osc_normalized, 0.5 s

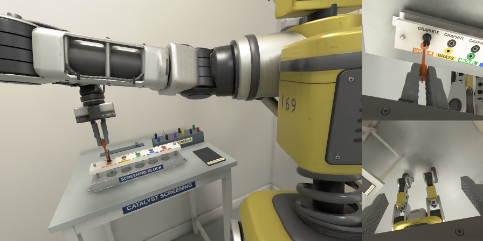R 384 -126 369, 0 0 -100, 0 -100 0, 110. L 122 553 164, -17 -11 -98, 53 -85 0, 11. Base. Camera -318 195 346, 94 19 -27, 17 -98 -11

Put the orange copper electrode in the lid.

[0.000, 0.000, 0.000, 0.000, 0.000, 0.000, -1.00, 0.000, 0.001, -0.125, 0.000, 0.000, 0.000, 0.86, 0.000, 0.000, 0.000]
